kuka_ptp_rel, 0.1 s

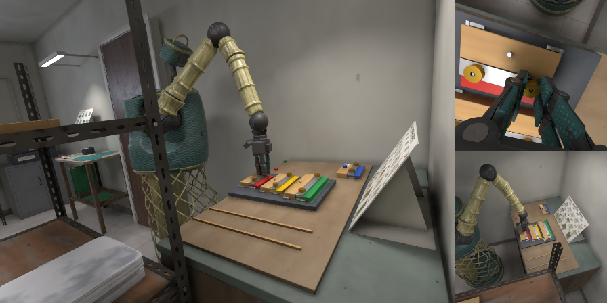R joints 141 -15 -6 124 42 -23 159, 604 -197 82, 0 0 -100, 25 97 0, 20. Torso joints 675. Camera 911 -1232 404, -41 89 -19, 91 40 -12

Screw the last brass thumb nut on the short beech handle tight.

PTP_REL {A1 0.17, A2 1.69, A3 1.07, A4 0.08, A5 -4.40, A6 1.12, A7 -7.09}
GRIP(31.6)
